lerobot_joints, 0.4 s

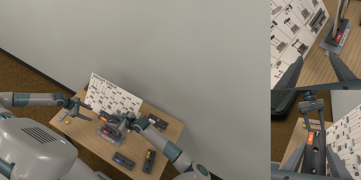R joints 50 29 -82 111 -114 41 -17, 463 108 1002, 0 77 -63, 100 0 0, 56. L joints 10 61 -49 108 -116 32 -24, 470 289 864, 35 -51 -79, -82 -57 0, 72. Torso joints 921. Base. Camera 81 -188 2047, 52 22 -83, 51 -85 9
{"right_j1.pos": 49.7, "right_j2.pos": 29.0, "right_j3.pos": -82.4, "right_j4.pos": 110.6, "right_j5.pos": -114.4, "right_j6.pos": 40.6, "right_j7.pos": -17.0, "right_grip.pos": 44, "left_j1.pos": 9.7, "left_j2.pos": 61.0, "left_j3.pos": -49.1, "left_j4.pos": 107.8, "left_j5.pos": -116.1, "left_j6.pos": 31.8, "left_j7.pos": -24.2, "left_grip.pos": 56, "t1.pos": 921.1, "forward.pos": 0.0, "left.pos": 0.0, "turn_left.pos": 0.0}

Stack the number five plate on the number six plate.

{"right_j1.pos": 47.1, "right_j2.pos": 28.2, "right_j3.pos": -85.0, "right_j4.pos": 104.8, "right_j5.pos": -112.9, "right_j6.pos": 35.5, "right_j7.pos": -23.0, "right_grip.pos": 35, "left_j1.pos": 9.7, "left_j2.pos": 61.0, "left_j3.pos": -49.1, "left_j4.pos": 107.8, "left_j5.pos": -116.2, "left_j6.pos": 31.8, "left_j7.pos": -24.2, "left_grip.pos": 56, "t1.pos": 921.5, "forward.pos": 0.0, "left.pos": 0.0, "turn_left.pos": 0.0}
